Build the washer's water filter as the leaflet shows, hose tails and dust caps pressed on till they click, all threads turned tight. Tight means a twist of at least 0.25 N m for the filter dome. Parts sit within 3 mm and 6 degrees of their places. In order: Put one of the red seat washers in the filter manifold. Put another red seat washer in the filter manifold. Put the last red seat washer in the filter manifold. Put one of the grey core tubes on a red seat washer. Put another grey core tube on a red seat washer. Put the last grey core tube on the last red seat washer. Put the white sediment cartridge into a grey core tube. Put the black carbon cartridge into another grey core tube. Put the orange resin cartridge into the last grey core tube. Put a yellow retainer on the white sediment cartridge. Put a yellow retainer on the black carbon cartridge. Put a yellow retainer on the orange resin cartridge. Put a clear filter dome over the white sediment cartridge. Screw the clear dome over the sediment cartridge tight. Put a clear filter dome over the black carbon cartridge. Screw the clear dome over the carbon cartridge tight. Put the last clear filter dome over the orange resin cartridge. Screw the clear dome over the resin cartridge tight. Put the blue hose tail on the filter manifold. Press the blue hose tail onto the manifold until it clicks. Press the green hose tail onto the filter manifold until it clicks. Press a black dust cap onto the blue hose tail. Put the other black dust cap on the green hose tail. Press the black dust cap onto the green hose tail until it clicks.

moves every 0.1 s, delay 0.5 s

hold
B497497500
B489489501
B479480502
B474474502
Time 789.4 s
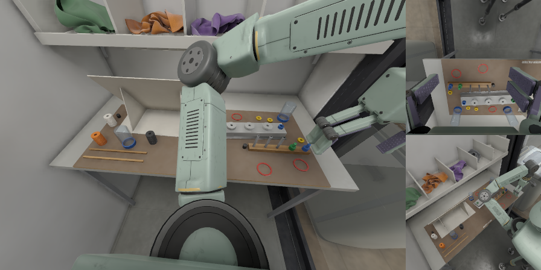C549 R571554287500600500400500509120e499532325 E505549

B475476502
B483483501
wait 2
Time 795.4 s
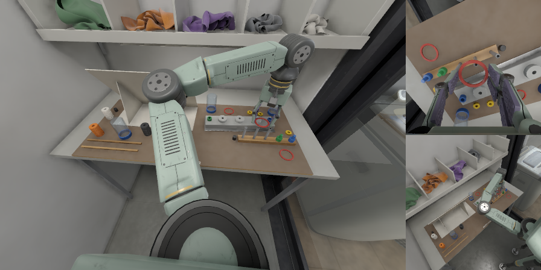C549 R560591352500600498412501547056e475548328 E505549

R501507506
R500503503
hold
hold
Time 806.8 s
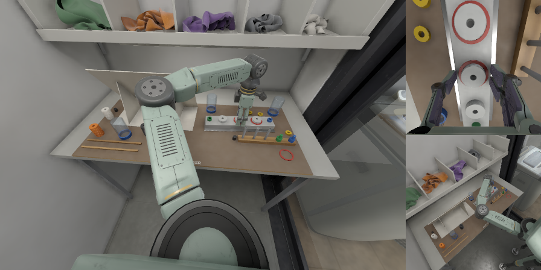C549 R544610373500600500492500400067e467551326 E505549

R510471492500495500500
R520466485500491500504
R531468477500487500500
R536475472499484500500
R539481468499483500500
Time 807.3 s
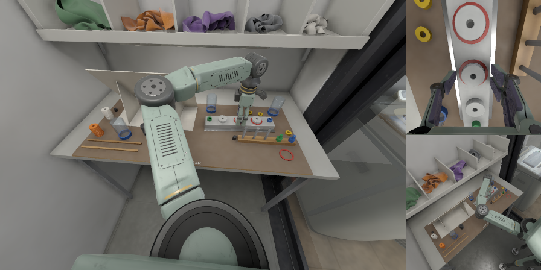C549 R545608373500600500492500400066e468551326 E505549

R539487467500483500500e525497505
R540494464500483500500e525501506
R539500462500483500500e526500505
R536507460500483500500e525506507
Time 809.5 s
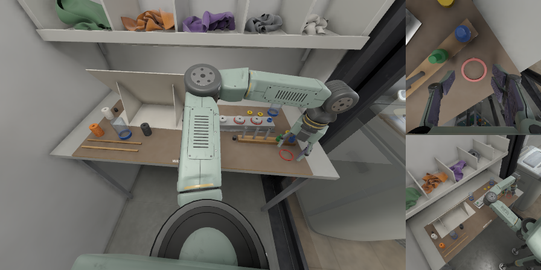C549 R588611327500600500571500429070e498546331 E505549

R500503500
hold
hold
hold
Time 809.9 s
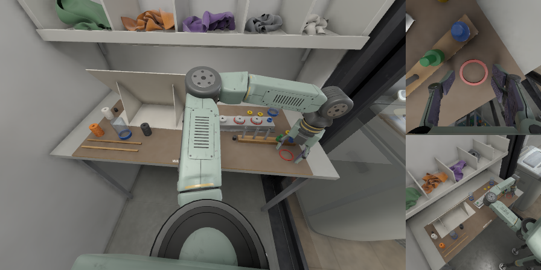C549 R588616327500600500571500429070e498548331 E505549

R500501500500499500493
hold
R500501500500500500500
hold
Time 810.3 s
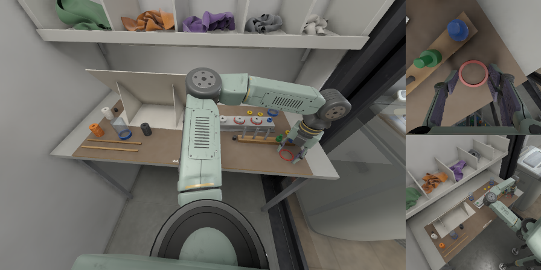C549 R588617326500600500570500429057e499549332 E505549

R499499500
R498492501
R495483501
R484472504500501500500
R473464506500503500500e472495496
R465462510499503500500e466503497
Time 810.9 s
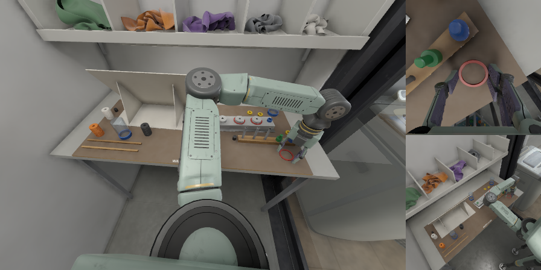C549 R588617327500600500571500429056e498549332 E505549

R461465513499503501500e464502495
R459470516500503501500e464495491
R457473519500503501500
R457479523499503501500
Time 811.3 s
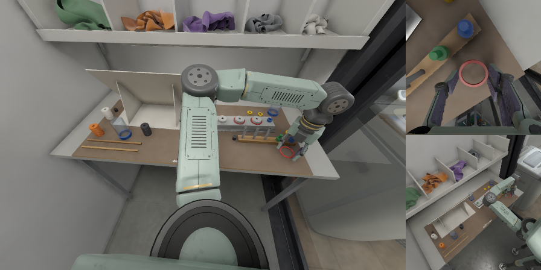C549 R585611327500600500570500429056e495545330 E505549

R457485528499503501500e467496486
R457492533500503500500e469498486
R459499535500503500500
R461507538500503500500
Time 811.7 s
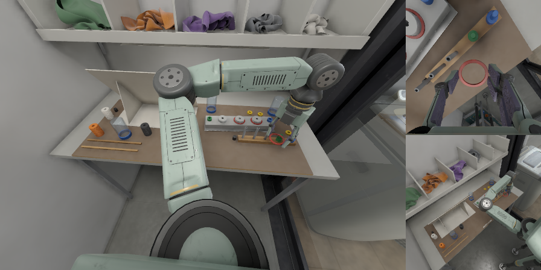C549 R569595333500600500567500426056e479545328 E505549

R464514538500503501500
R467519538501503501500
R469522537501502500500
R472524533501502500500
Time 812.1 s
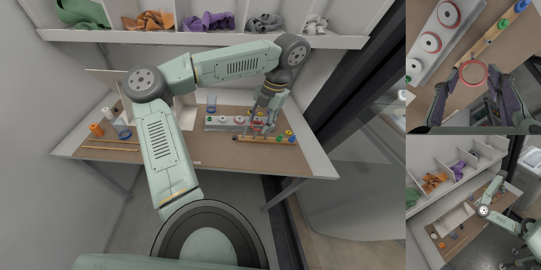C549 R550588344500600499564499423056e464544322 E505549

R477522527501502500500
R484517519
R490511512501501500500
R496505506
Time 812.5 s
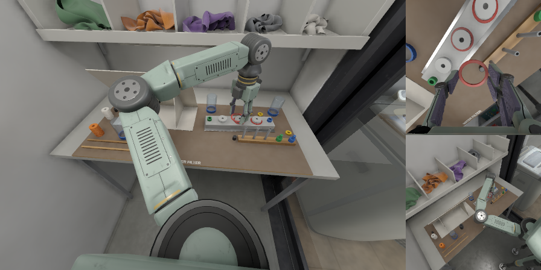C549 R534593360500600499560499420056e456549320 E505549

R499502502
hold
hold
hold
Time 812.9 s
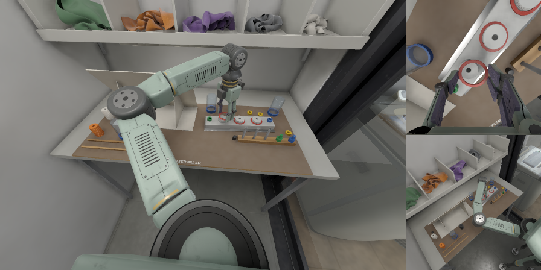C549 R524602372500600499558499419056e452555320 E505549

R500504499
R500508499
R500510500
R500509500
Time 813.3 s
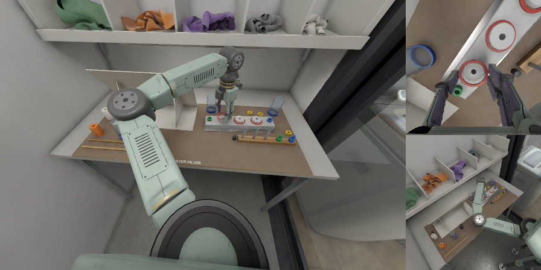C549 R523604374500600500557500418056e452556320 E505549

R501509500
R501509500
R500506500
hold
hold
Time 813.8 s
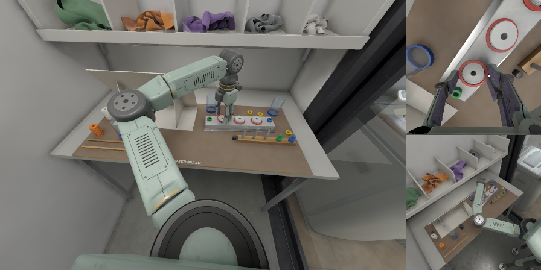C549 R523607374500600500557500418056e452557320 E505549

R500501500500500500510
R500500500
hold
hold
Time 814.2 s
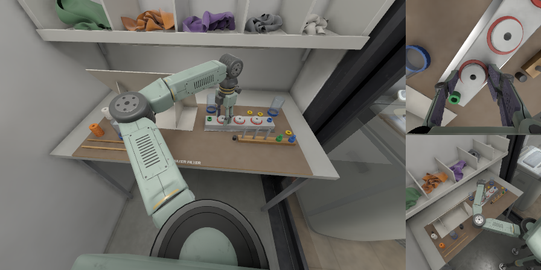C549 R523610374500600500557500418056e451559320 E505549

hold
hold
hold
hold
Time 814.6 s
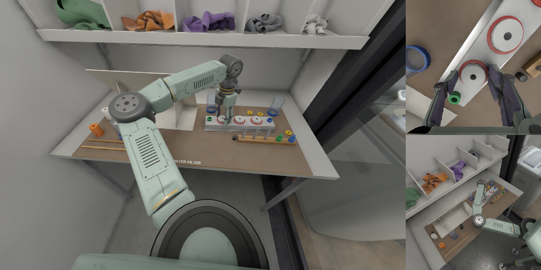C549 R523610374500600500557500418061e451559320 E505549

R500493500
R501485499
R505475494500501501500
R511469487500503500500
R519469477500505500500
R525475470500506500460
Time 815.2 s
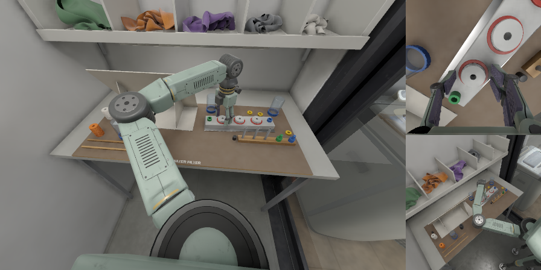C549 R523610374500600500557500418066e451559320 E505549

R527482467499506500460
R528487466499507500460
R526491469500506500463
R522496473500505500500
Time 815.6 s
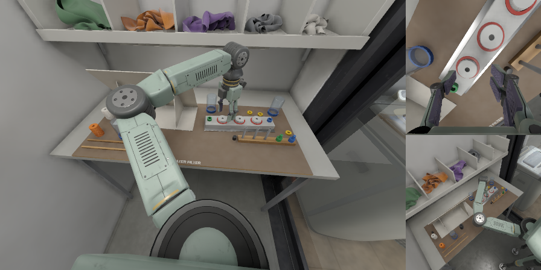C549 R527598370500600500555500416066e453554319 E505549

R516498481499503500500
R509500489499502500500
R505500494
hold
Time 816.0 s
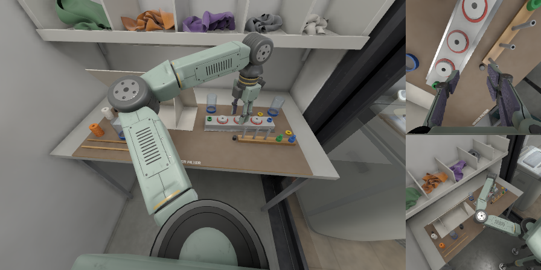C549 R538591356500600500547500411050e456548320 E505549

hold
hold
hold
R500506500
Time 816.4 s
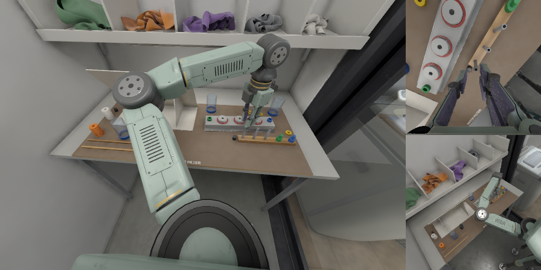C549 R544590348499600500543500410024e460546321 E505549

R500513499
R499519499
R499522500
R500523500
R500523500e497515503
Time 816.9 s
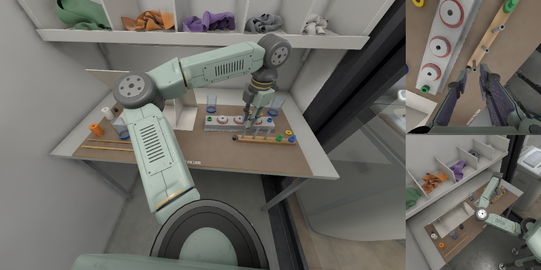C549 R544590348500600500543500410024e460546321 E505549

R500518500
R500512500500501499483
R500505500
R500502500500500500500
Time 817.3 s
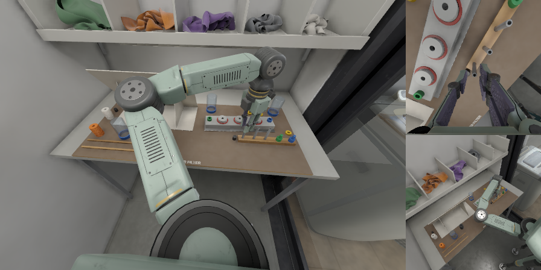C549 R544599348500600500543500410024e459550322 E505549

hold
hold
hold
hold
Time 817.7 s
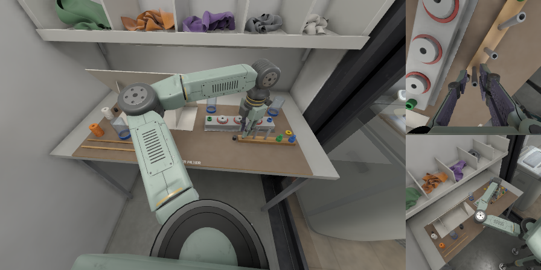C549 R544606348500600500542500409022e458554323 E505549

hold
R500493500
R500485500
R502477503
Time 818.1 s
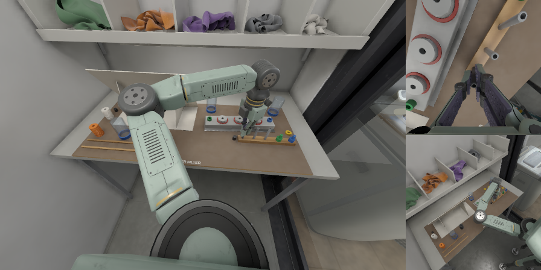C549 R544606348500600500542500409007e458555323 E505549

R505472508
R513475519
R521480530
R527487536
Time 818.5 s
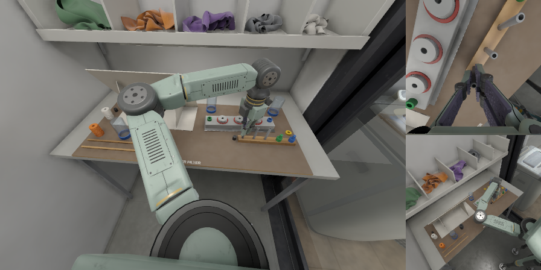C549 R544604348500600500542500409007e458554323 E505549

R529493535
R527498531
R523502526
R516503518
